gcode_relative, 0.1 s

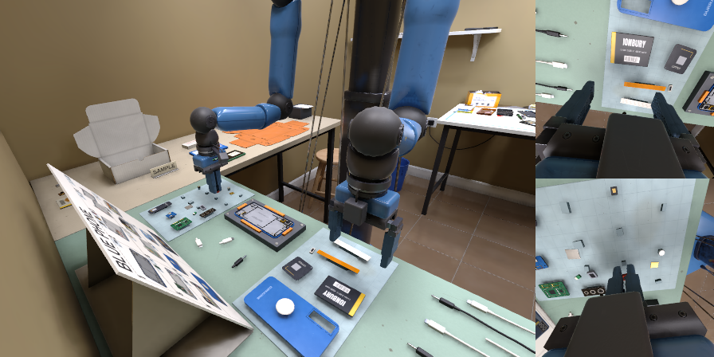R 445 -218 847, 0 0 -100, -100 -7 0, 9. L 451 281 902, 0 0 -100, 0 -100 0, 94. Base. Camera 834 442 1252, -61 -64 -46, -70 71 -6

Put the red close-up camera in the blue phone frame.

T1 G91 G1 X-3.2 Y24.6 Z2.5 A0.0 B0.0 C-0.4 S6.3
